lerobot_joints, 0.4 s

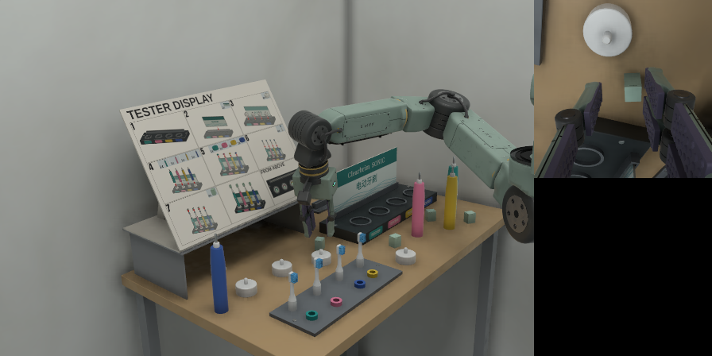R joints 38 107 -82 111 -79 102 -35, 664 103 921, 9 -22 -97, 94 33 1, 36. Torso joints 613. Base. Camera -83 1053 1442, 66 -69 -31, -73 -68 -4
{"j1.pos": 37.6, "j2.pos": 107.4, "j3.pos": -82.2, "j4.pos": 111.3, "j5.pos": -79.2, "j6.pos": 101.9, "j7.pos": -35.1, "grip.pos": 30, "t1.pos": 613.0, "forward.pos": 0.0, "left.pos": 0.0, "turn_left.pos": 0.0}

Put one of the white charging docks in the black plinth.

{"j1.pos": 40.8, "j2.pos": 102.4, "j3.pos": -77.5, "j4.pos": 113.1, "j5.pos": -74.2, "j6.pos": 97.6, "j7.pos": -31.2, "grip.pos": 30, "t1.pos": 612.5, "forward.pos": 0.0, "left.pos": 0.0, "turn_left.pos": 0.0}
